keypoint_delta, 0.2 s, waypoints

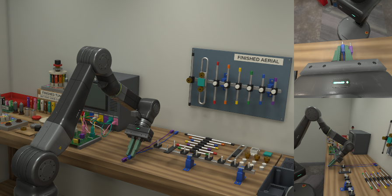R -41 605 1489, -32 75 -57, -87 0 49, 12. Base. Camera 644, 1 24 97, 100 -4 0

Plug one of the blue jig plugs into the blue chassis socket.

R497439492496514523517514511 B500500500
